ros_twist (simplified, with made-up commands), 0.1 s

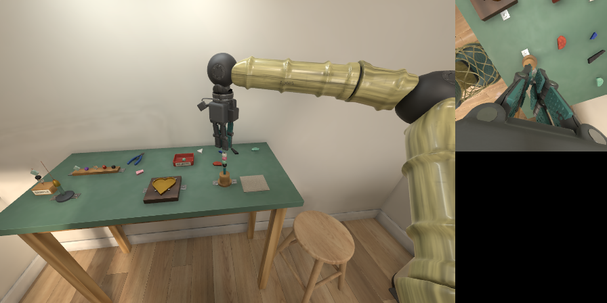R 663 -74 179, 0 0 -100, 75 -66 0, 10. Camera 139 -13 469, 84 -12 -53, -14 -99 0

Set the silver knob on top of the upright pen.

twist: {linear: {x: -0.020, y: -0.007, z: -0.007}, angular: {x: 0.00, y: 0.00, z: 0.00}}
gripper: {position: 0.006}
